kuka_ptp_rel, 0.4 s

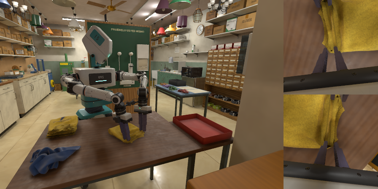R joints 89 9 -102 47 -79 70 -62, 638 -74 835, 12 14 -98, 98 14 13, 22. L joints 93 13 -109 59 101 -66 -38, 619 75 836, 15 -11 -98, -98 -13 -13, 22. Torso joints 322. Base. Camera 1298 -511 1306, -74 63 -24, 64 76 0

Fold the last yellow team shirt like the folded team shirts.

R: PTP_REL {A1 0.96, A2 0.02, A3 0.19, A4 0.05, A5 -0.92, A6 -1.34, A7 0.19}
R: GRIP(25.0)
L: PTP_REL {A1 0.97, A2 0.23, A3 0.25, A4 0.22, A5 -1.70, A6 0.81, A7 0.46}
L: GRIP(24.6)
